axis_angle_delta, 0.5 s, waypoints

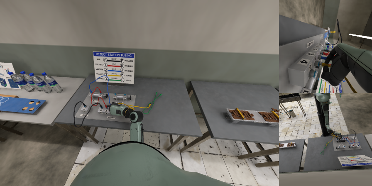R 586 56 88, 88 3 -47, 4 99 13, 0, tips 21 43 128, 25 67 130, 8 54 76, -14 52 67. Base. Head -15 48. Camera 107 -20 737, 65 -17 -74, -26 -97 0

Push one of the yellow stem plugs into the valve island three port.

position: -0.1 0.0 -1.1; rotation: -0.88 0.27 0.39 0.1; thumb: 0.5 2.3 -1.3; index: 0.5 -2.1 -1.4; middle: 0.0 0.0 0.0; ring: 0.0 0.0 0.0
base: 0.0 0.0 0.0
